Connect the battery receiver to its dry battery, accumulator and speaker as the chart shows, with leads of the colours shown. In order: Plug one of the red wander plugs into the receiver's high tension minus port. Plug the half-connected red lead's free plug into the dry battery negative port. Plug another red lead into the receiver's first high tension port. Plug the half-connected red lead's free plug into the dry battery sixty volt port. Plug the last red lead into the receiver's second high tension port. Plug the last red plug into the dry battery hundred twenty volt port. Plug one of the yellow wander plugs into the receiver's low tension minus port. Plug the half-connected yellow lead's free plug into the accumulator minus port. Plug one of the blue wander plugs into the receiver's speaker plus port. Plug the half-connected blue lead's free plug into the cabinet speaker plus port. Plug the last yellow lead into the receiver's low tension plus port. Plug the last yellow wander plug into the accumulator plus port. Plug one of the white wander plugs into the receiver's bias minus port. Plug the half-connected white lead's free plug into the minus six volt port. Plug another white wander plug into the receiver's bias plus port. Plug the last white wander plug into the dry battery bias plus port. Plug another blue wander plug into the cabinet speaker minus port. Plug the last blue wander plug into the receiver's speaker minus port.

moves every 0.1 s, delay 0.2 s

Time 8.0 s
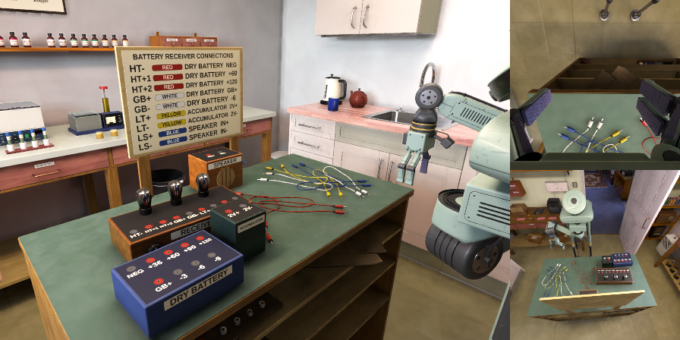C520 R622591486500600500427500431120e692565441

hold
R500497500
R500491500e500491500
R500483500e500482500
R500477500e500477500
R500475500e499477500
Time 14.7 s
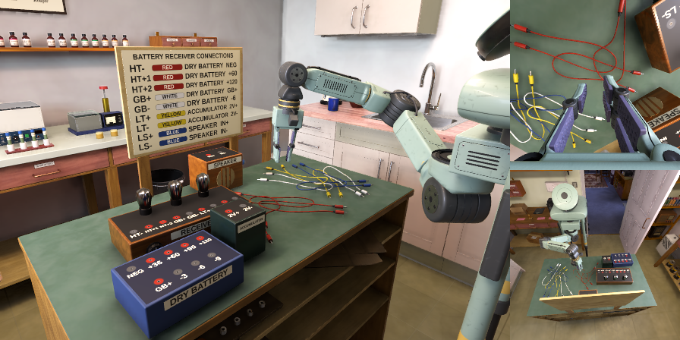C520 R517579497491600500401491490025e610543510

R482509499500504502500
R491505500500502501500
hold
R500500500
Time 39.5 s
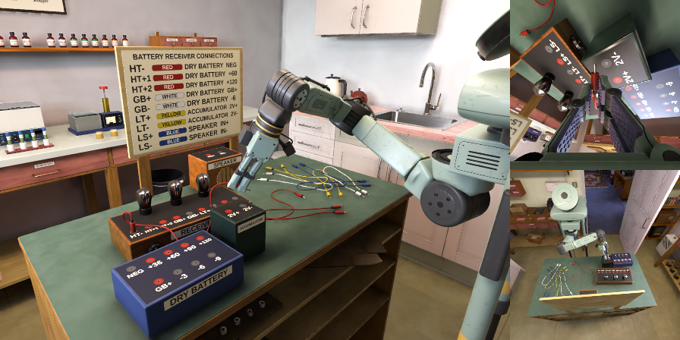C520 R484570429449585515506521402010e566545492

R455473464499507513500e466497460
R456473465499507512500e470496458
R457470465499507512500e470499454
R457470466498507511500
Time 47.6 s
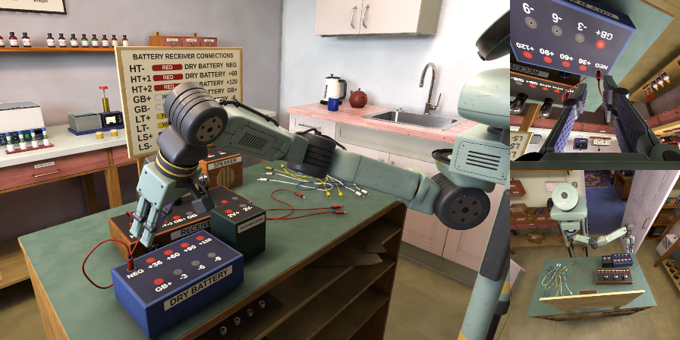C520 R461570383460589523454502411025e534552436

R546510544499495492500e522489563
R545510543499495492500e524494558
R544510542499495492500e527496553
R544510542499495492500e531496550
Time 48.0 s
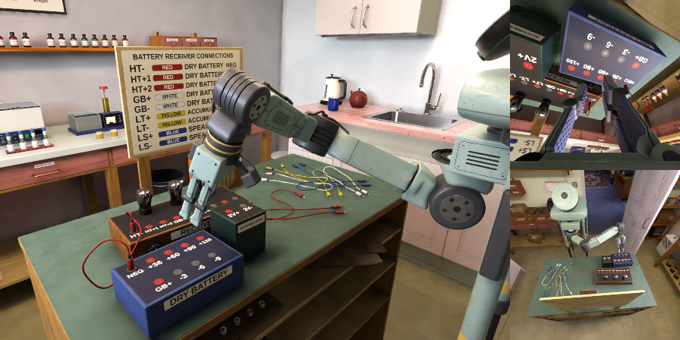C520 R479573399465592519461504408025e543548464

R545509543499495493500e532502548
R546509543498495493500e539500548
R545510542498495492500e542500544
R545511542499495492500e545503542
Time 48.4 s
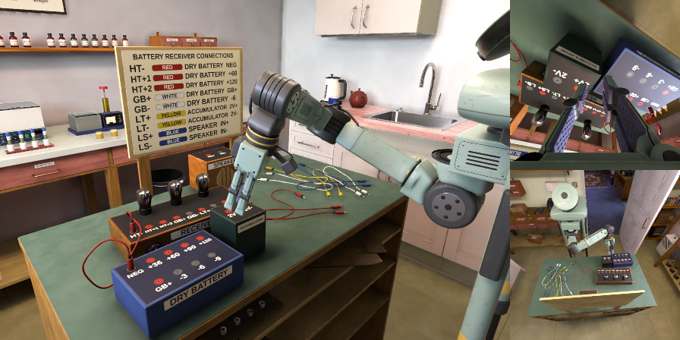C520 R501577420473595514470506405025e558547486

R544512542498495493500e549503538
R544514542498495493500e551509537
R545516542498494493500e557508533
R544517542498494493500e559511529
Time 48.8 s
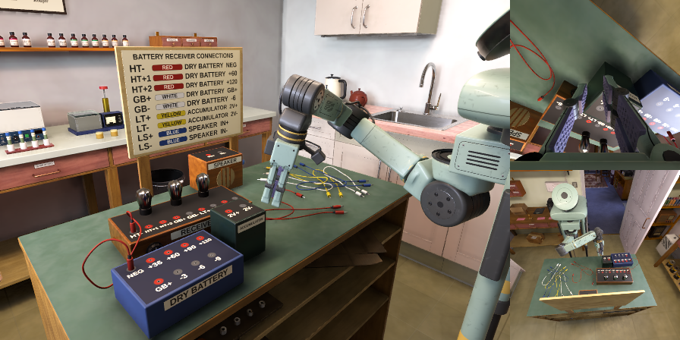C520 R517581436480597511477506403025e579549503

R544516542498495493500e564508523
R544517542498494494500e568507517
R543517540497494494500e568509512
R543518540497495494500e570506505
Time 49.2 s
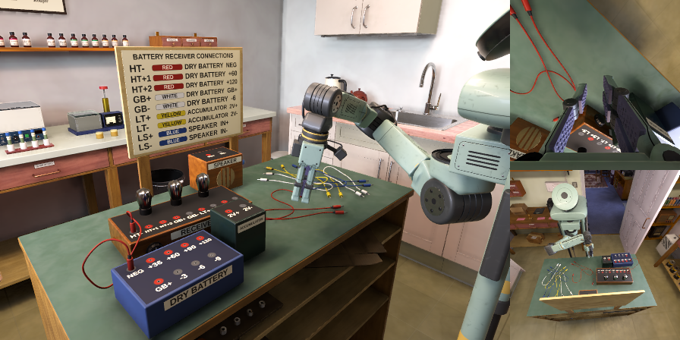C520 R537589454488599507486505401025e607553514

R541517538498495494500e564507499
R537517534498495495500e556506494
R530517528498496496500e545507493
R520517519499497496500e528508496
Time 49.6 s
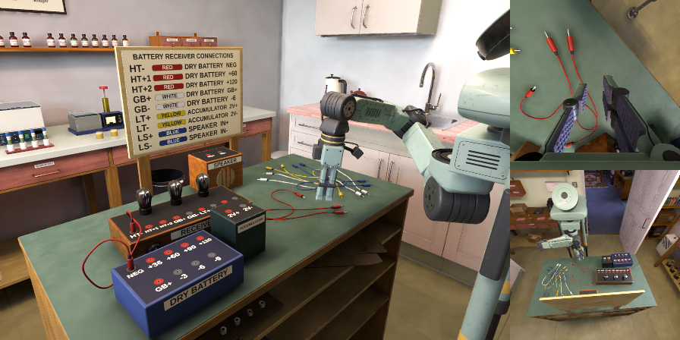C520 R557597473496600501496501400025e636557514

R511516511500498497500e516503497
R505510506e509498497
Re503496498
R500500500500500500500
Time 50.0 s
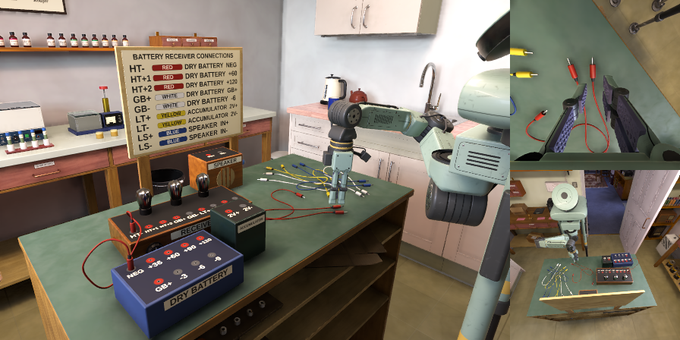C520 R563604479500600500500500400025e645559513

hold
R500502500500500500493
R499510499500499500500
R499518499499498500500
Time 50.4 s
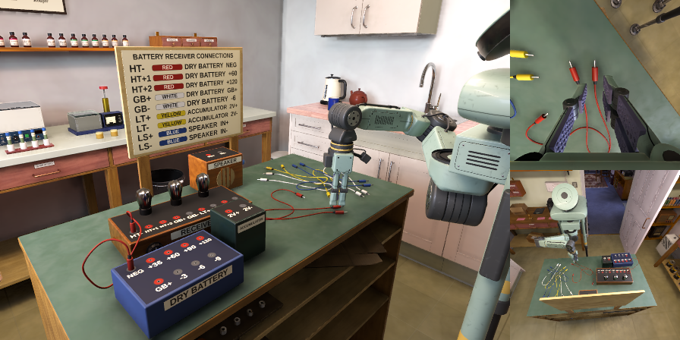C520 R563604479500600500500500400025e645559513

R499520500
R500518500
R500512499
R500506500
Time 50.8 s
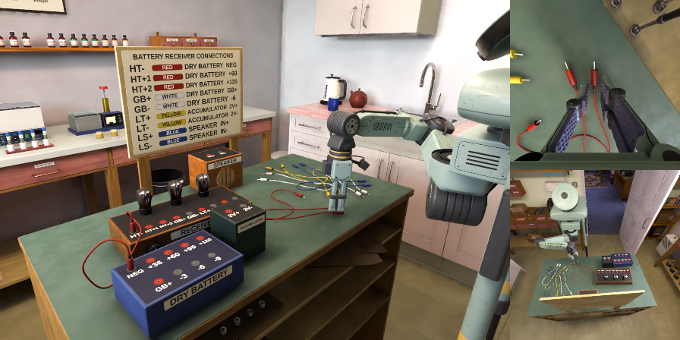C520 R563611478500600499501499400018e645564514

hold
hold
R500500500500500500482
hold
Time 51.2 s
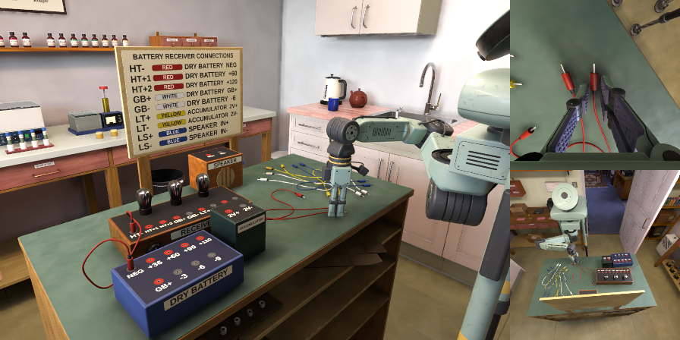C520 R563614478500600499501499400018e645564514

hold
hold
hold
hold
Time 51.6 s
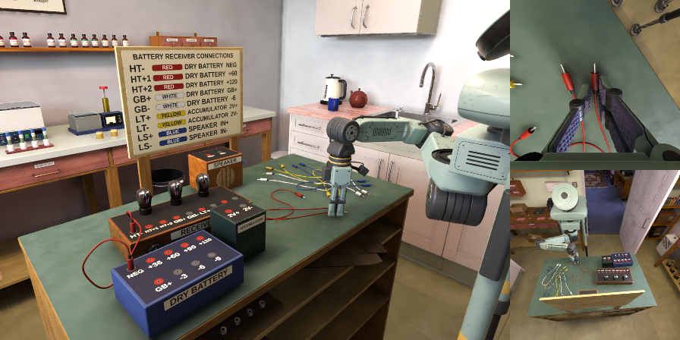C520 R563614478500600499501499400011e645564514

hold
hold
R499488500501500500500
R496475498501501501500
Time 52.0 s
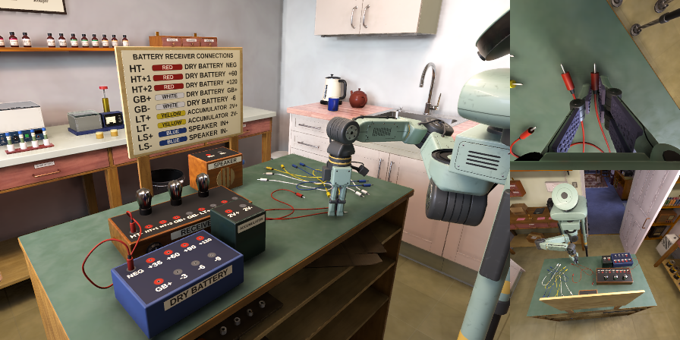C520 R563613478500600499501499400010e645564514

R488464495502503503500e490476497
R480457493503504505500e484470496
R474451491504505506500e479467495
R470448489504506507500e475465492
